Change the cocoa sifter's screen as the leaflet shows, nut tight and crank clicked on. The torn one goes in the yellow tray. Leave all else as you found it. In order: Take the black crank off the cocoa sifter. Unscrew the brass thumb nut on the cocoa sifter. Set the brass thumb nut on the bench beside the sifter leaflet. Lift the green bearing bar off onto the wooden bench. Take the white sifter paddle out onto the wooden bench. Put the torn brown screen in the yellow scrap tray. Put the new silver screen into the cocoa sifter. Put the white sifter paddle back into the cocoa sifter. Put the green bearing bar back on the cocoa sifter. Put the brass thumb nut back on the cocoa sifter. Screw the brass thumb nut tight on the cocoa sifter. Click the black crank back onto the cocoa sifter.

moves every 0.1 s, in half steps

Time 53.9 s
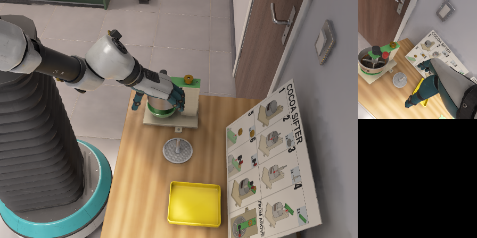C553 R487668389500600500598500520096t515488623i521606624m504606625r487607622l472604602e414570341

R499496502
R508494503
R523488501
R542484499
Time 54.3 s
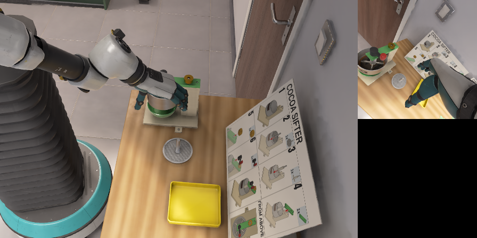C553 R490667389500600500598500520096t515488623i521606624m504606625r487607622l472604602e415569343

R559476499
R566474499
R564474498
R544480500
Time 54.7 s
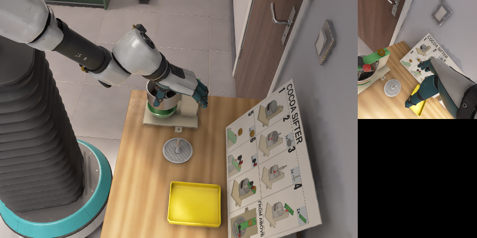C553 R503663388499600500598501520096t515488623i521606624m504606625r487607622l472604602e421564353

R521488501
hold
hold
hold
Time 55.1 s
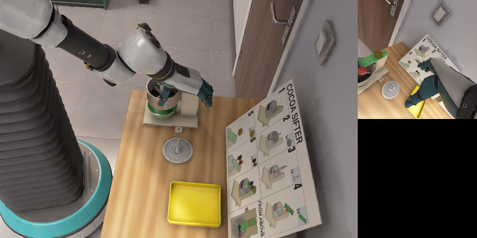C553 R504662388500600500598500520096t515488623i521606624m504606625r487607622l472604602e422564355

hold
hold
R497494503
hold
hold
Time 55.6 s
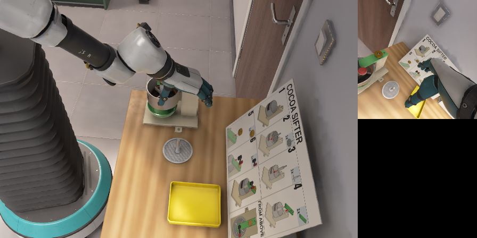C553 R504662388500600500598500520096t515488623i521606624m504606625r487607622l472604602e422564355

R497496503
hold
hold
B499499501
B495495510
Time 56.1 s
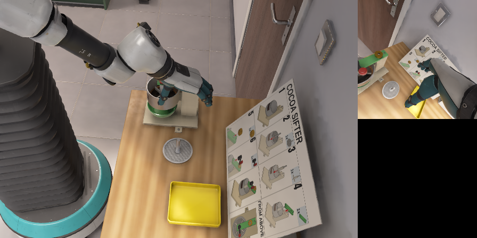C553 R504662389500600500598500520096t515488623i521606624m504606625r487607622l472604602e422564355

B489489525
B481481541
B476475553
B473472559
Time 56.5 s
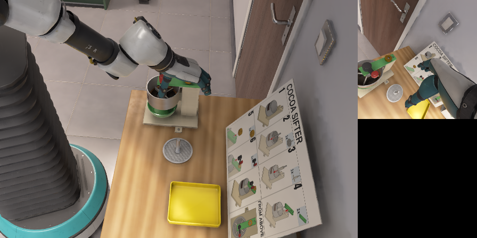C553 R503662396500600500595500530096t515488623i521606624m504606625r487607622l472604602e424564354

B474473557
R500498504 B477476550
B483482538
B491490522
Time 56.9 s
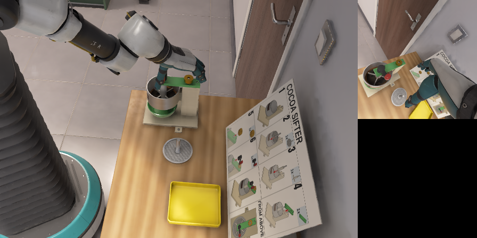C553 R500661406500600500590500544096t515488623i521606624m504606625r487607622l472604602e429563355

hold
hold
hold
hold
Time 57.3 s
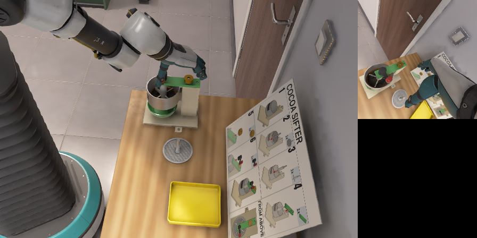C553 R501662408500600500590500544096t515488623i521606624m504606625r487607622l472604602e429563355

hold
hold
hold
hold
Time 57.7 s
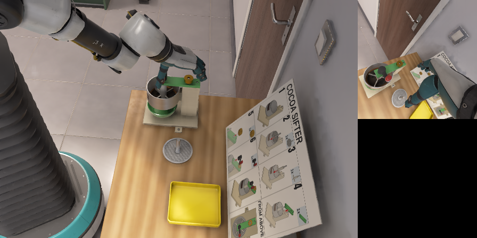C553 R500662407500600500590500544096t515488623i521606624m504606625r487607622l472604602e429564354

hold
E490499
E465496
E430491
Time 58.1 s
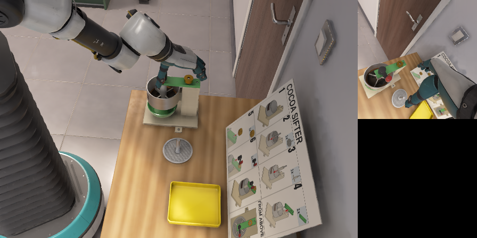C553 R500662407500600500590500544096t515488623i521606624m504606625r487607622l472604602e429564354

E398487
E381485
E381485
E402488
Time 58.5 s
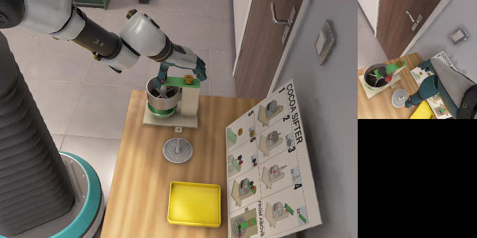C553 R500662407500600500590500544096t515488623i521606624m504606625r487607622l472604602e429564354

E437492
hold
hold
hold
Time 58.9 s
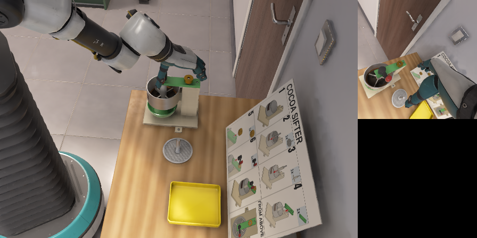C553 R500662407500600500590500544096t515488623i521606624m504606625r487607622l472604602e429564354

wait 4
R498496500
R498494498
R501490494502502498500
R503486492504502498500
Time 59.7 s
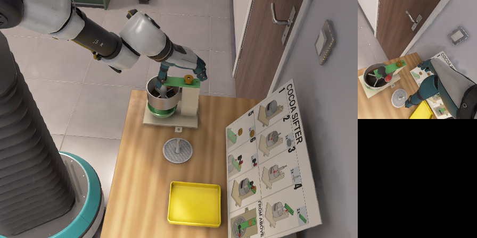C553 R501661406500600501590500544096t515488623i521606624m504606625r487607622l472604602e429564353

R505484487505502495500
R506480485505502495500
R508478483505502495500
R510474481507504493500
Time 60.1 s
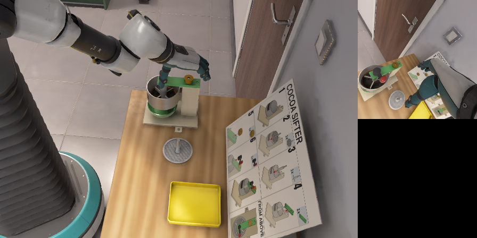C553 R503658403503600504590496542096t515488623i521606624m504606625r487607622l472604602e428565348

R509472477507504493500
R511470473509504493500
R511468471511504491500
R510468469511506491500
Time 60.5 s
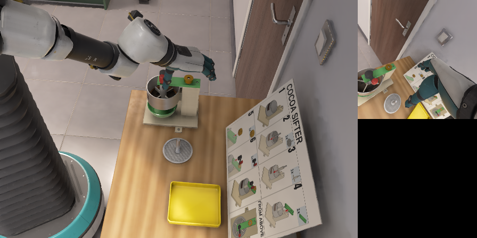C553 R506653398508599511591488539096t515488623i521606624m504606625r487607622l472604602e425568339

R512468466513506490500
R512466464513506490500
R512468462515506488500
R510468463515506488500
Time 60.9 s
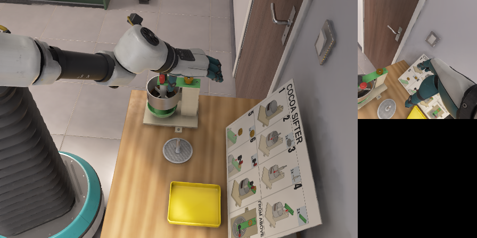C553 R509646391515597519592479534096t515488623i521606624m504606625r487607622l472604602e420574327

R510470463517506488500
R508470465517506488500
R508474467517506488500
R506474469518506486500
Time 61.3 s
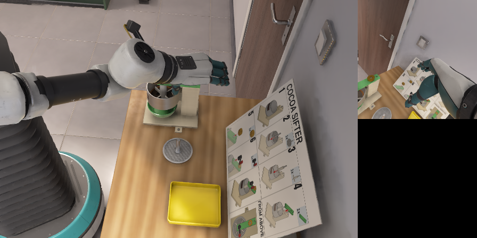C553 R512641384524592530591468527096t515488623i521606624m504606625r487607622l472604602e415585316

R507478471520506486500
R505482473521506488500
R505484477521506488500
R506484483521506488500
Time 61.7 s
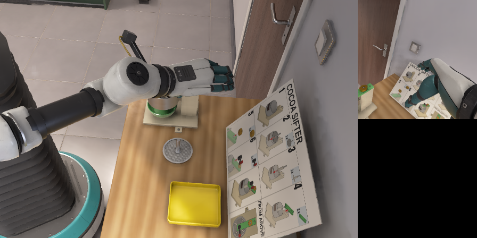C553 R514637379533585541588457518096t515488623i521606624m504606625r487607622l472604602e410602308

R507488489522506485500
R505490495522504485500e489604495
R504492504523504487500e491608505
R505490509523504487500
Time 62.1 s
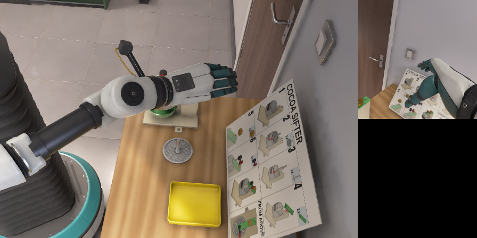C553 R515635377542574553584447507096t515488623i521606624m504606625r487607622l472604602e407622307

R506492517523504487500
R509488525523502487500
R508486533523500487500
R507486539525500487500
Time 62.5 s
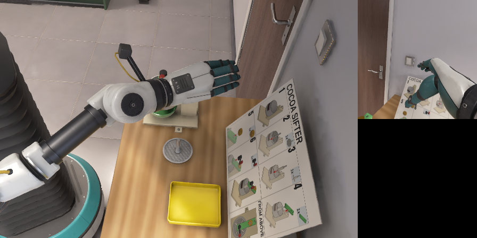C553 R517633382548561563580440497096t515488623i521606624m504606625r487607622l472604602e408643314

R505484546525500489500
R506480554525500489500
R505474562523498489500
R502470566523498489500
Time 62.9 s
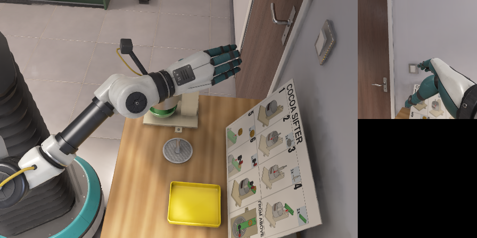C553 R519629392552546572575435487096t515488623i521606624m504606625r487607622l472604602e411660329

R500464568521496489500
R500464572521496491500
R506478572516498500500
R518508568508502517500
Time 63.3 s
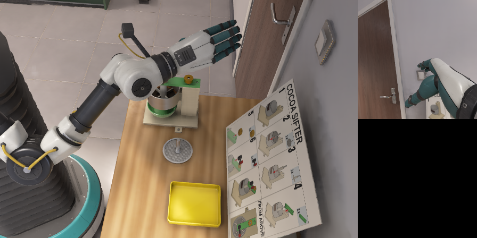C553 R519623406552533579573435479096t515488623i521606624m504606625r487607622l472604602e416670349

R524538566502502532500
R520552566496500539500
R510554569491496539500
R502548568484494534500
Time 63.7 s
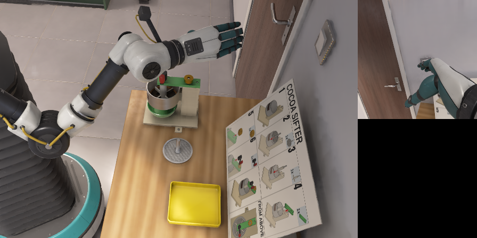C553 R523632419543546578586453480096t515488623i521606624m504606625r487607622l472604602e420672368

R499548563471494530500
R500550550458496523500
R498548538450496518500
R494546531445496514500
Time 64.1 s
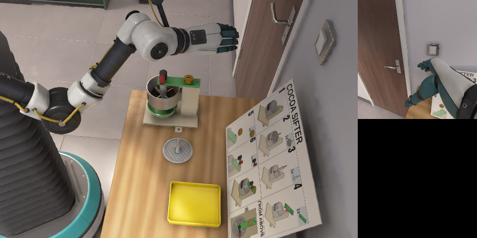C553 R523644430530570564594465494096t515488623i521606624m504606625r487607622l472604602e424669385

R487536526447492514500
R481530526450490516500
R477522525453488516500
R473518523457486515500
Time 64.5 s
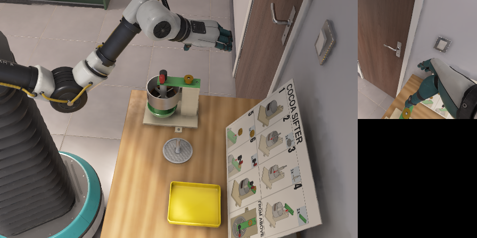C553 R520652434519591537596476510096t515488623i521606624m504606625r487607622l472604602e425664398

R470512522461486513500
R470506520467486512500
R470502518471488511500
R471498513475488511500
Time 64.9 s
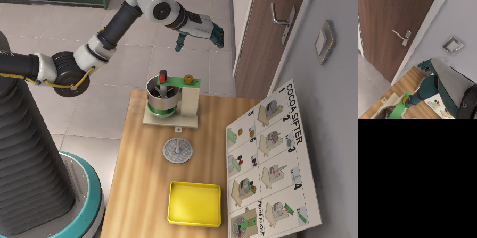C553 R514655436509598516596488524096t515488623i521606624m504606625r487607622l472604602e426659407

R473498513477490511500
R477496511481490508500
R481496510487492508500
R485494506491494505500
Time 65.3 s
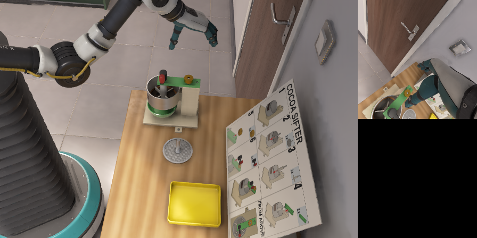C553 R510655438502600503595497531096t515488623i521606624m504606625r487607622l472604602e425656412

R489494505
R492496503496498500500
R496496502498500500500
hold
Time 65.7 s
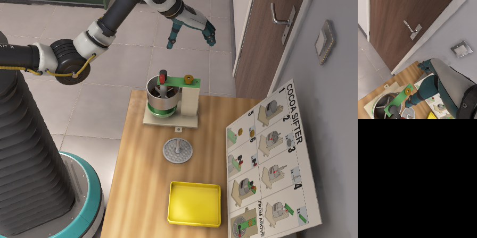C553 R508655438500600500594500533096t515488623i521606624m504606625r487607622l472604602e425655413

hold
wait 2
Ri501500500r500489501l500498501
Ri502500500m501500500r500458494l502476507
Ri502500500m502500500r502437467l506446496
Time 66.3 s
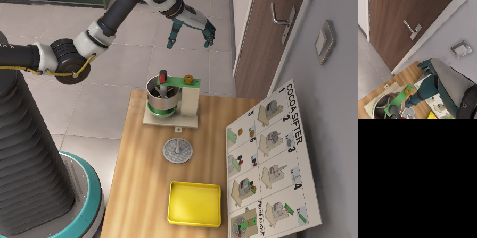C553 R508655438500600500595500533096t515488623i522605624m505606625r487576620l473588608e425655413

Rm502500500r503450448l507439468
Rl505462455
Rl501489465
Rl500500486
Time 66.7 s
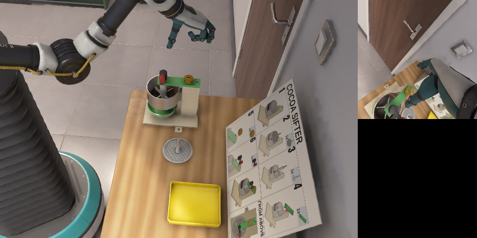C553 R508655438500600500595500533096t515488623i523606624m506606625r490539571l478538564e425655413

Rt500501500i501499500m500499500r500501495l500501494
R490502497t500512501i500485501m500488500
R477512493i500485501
R466522488t500514501i500487500m500488500
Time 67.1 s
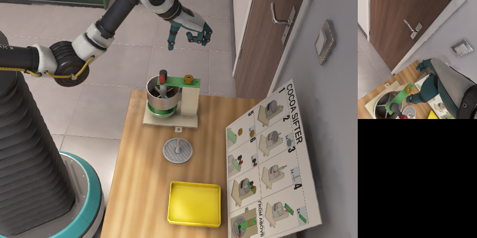C553 R506657437500600500595500533080t515499624i523591625m506595625r490540566l479539560e424657413

R462526488t500511500i500488500m500488500
R464528488t500512500i500488500m500488500
R464528488t500513500i500488500m500488500
R464528486t500511500i500495500m500489500
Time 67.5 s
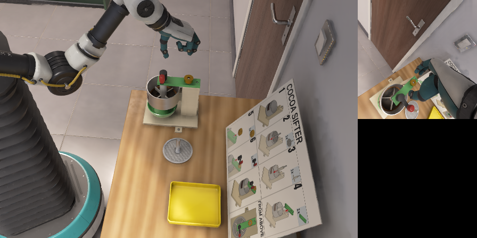C553 R499663434501600500595499533050t515514625i523577625m506581625r490540566l479539560e419664412

R464528486t500503500i500496500m500495500
R464528488t500502500m500496500
R467530490t500499500i500499500m500499500
R469532490t501512498i500494499m500493498r500500498l500501498
